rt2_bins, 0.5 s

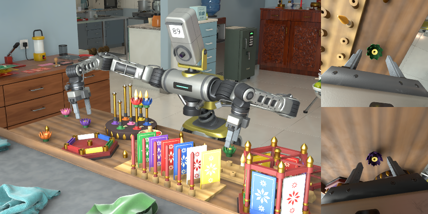R 492 -295 65, -4 20 -98, -97 -22 0, 70. L 319 429 65, 5 -20 -98, -97 -22 -1, 70. Base. Camera 1665 1307 680, -70 -66 -29, -68 73 -1

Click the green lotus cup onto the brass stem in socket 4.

0 128 128 128 128 128 128 92 129 123 105 128 128 128 93 128 128 128
